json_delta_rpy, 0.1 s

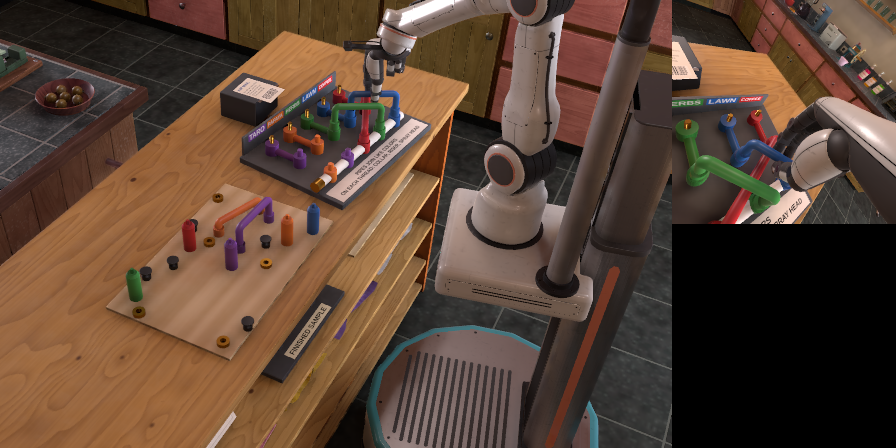R 433 -360 117, 2 -3 -100, 30 -95 3, 10, tips 20 51 176, 33 82 177, 9 83 177, -14 61 79, -31 59 72. Base. Camera 160 1437 1234, 15 -74 -65, -97 -23 5

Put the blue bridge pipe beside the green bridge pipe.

{"arm": {"position": {"x": -0.1, "y": 0.8, "z": 0.2}, "grip": 0.04, "thumb": {"thumb_x": -3.8, "thumb_y": -30.7, "thumb_z": 11.7}, "index": {"index_x": 2.1, "index_y": 15.3, "index_z": 5.4}, "middle": {"middle_x": 0.8, "middle_y": 14.8, "middle_z": 6.7}}}
